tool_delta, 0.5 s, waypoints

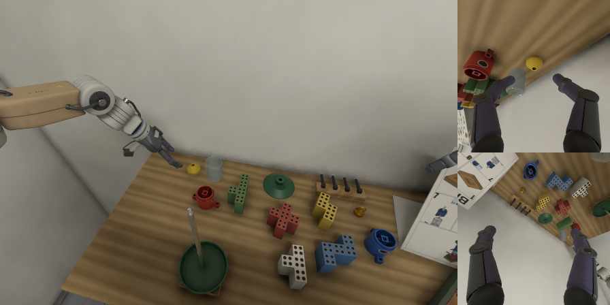R 382 245 250, -16 94 30, -88 0 -47, 126, tips 0 -74 146, 0 74 147. L -179 510 490, 42 88 22, -48 1 88, 65, tips 0 41 146, 0 -41 146. Base. Head 13 45. Camera 615, 0 71 71, 100 0 0

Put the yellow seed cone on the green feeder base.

R500500500500500500500i500500500 L494500570496502494501i500500500 B500500500
